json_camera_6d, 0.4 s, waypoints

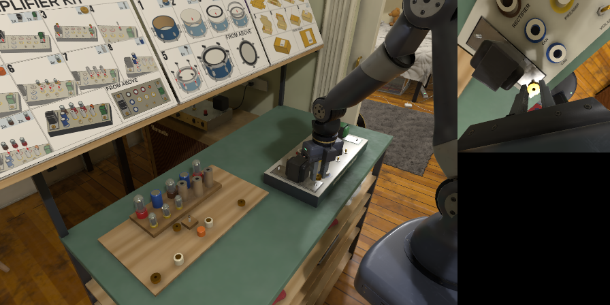R 275 70 907, 2 85 53, 94 -20 27, 24. Base. Camera 647, -2 -84 -54
{"arm": {"position": [0.275, 0.070, 0.907], "rotation": [-0.331, -0.493, 0.805, 0.943, -0.195, 0.269], "gripper": 0.024}, "base": [0.000, 0.000, 0.000]}

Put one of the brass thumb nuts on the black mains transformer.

{"arm": {"position": [0.273, 0.076, 0.911], "rotation": [-0.331, -0.493, 0.805, 0.943, -0.195, 0.269], "gripper": 0.012}, "base": [0.000, 0.000, 0.000]}
